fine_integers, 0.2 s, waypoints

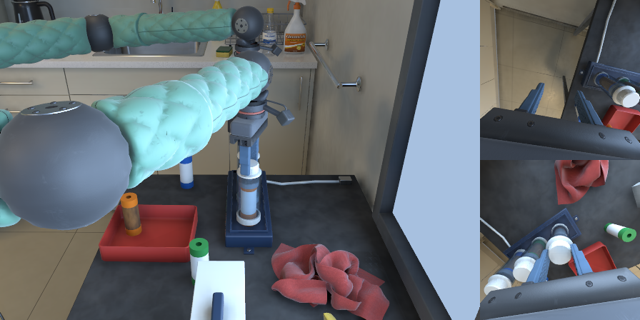R 838 104 970, 0 0 -100, -44 -90 0, 41. L 870 453 1002, 0 0 -100, -9 -100 0, 60. Camera 743 -679 1416, 8 87 -48, 100 -9 0
83823,10449,97046,-30612,7044,4,4081,87039,45275,100189,31366,-1469,-15,5951

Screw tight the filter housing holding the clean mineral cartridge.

83715,10476,97010,-28134,14000,9,3081,87052,45280,100179,31361,-1475,-16,5951
